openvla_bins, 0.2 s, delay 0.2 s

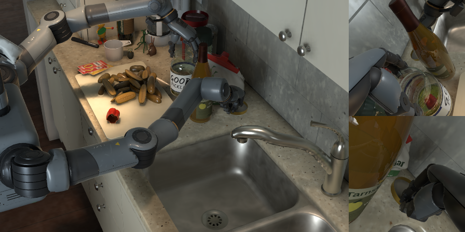R 193 -24 1881, 7 68 73, 62 -60 50, 0, tips 17 40 123, 24 53 125, 6 53 124, -14 43 56. L 36 -214 1915, 0 80 59, -95 -19 26, 69, tips 17 -2 124, 27 -88 125, 6 -87 125, -13 -42 57. Camera 2075, 1 -80 -60

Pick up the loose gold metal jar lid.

124 119 109 143 129 153 1 128 128 128 128 128 128 128 128 128 128 128 128 109 135 112 127 154 145 144 128 128 128 128 128 128 128 128 128 128 128 128
